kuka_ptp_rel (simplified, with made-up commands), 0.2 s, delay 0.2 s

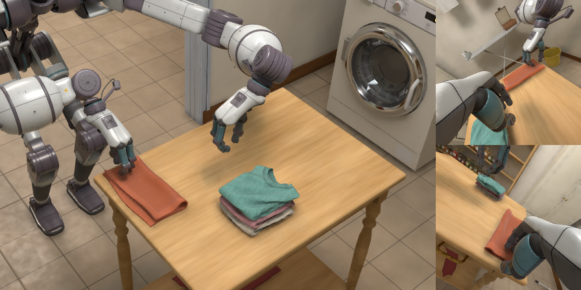R joints 116 43 -86 128 39 -88 84, 682 -56 827, 10 -1 -99, 99 0 10, 32, tips 21 32 153, 30 84 155, 6 84 155. L joints 114 32 -56 65 101 -92 -58, 886 179 940, 0 0 -100, -1 100 0, 20, tips 21 -38 153, 30 -79 154, 6 -79 154. Torso joints 283. Base. Camera 1869 -675 2073, -58 48 -66, 62 79 3

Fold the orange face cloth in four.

R: PTP_REL {A1 -0.32, A2 -0.08, A3 -0.14, A4 -0.16, A5 -0.38, A6 0.15, A7 0.04}
L: PTP_REL {A1 0.01, A2 -0.07, A3 -0.02, A4 -0.18, A5 -0.01, A6 -0.02, A7 -0.10}
L: GRIP(20.7)
